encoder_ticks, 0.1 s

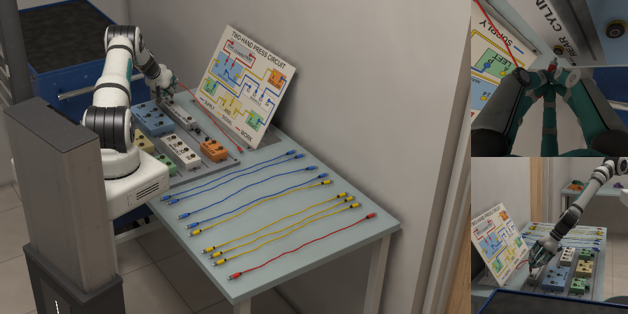R joints -46 71 57 -50 23 5, 697 549 109, 62 20 -76, 3 96 28, 8, tips 0 -12 147, 11 -3 147, 8 10 147, -6 8 146, -9 -3 146. Torso joints 793. Base. Camera -755 -1280 1346, 58 59 -55, 71 -70 0
1526,2854,2693,1476,2311,2109,8,0,-12,147,11,-3,147,8,10,147,-6,8,146,-9,-3,146,793,0,0,2048

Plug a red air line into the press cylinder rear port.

1522,2853,2701,1463,2321,2146,5,0,-11,146,9,-3,147,6,8,146,-4,-11,135,-1,12,138,793,0,0,2048
